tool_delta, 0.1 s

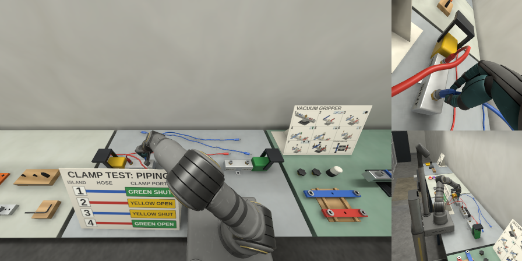R -258 598 343, 1 100 2, -93 0 37, 3, tips 13 26 105, 14 48 105, 5 37 61. Base. Camera 701, 0 75 66, 100 0 0

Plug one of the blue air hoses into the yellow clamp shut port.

R500500500500500500497t502526490i504477489m500500497 B500500500
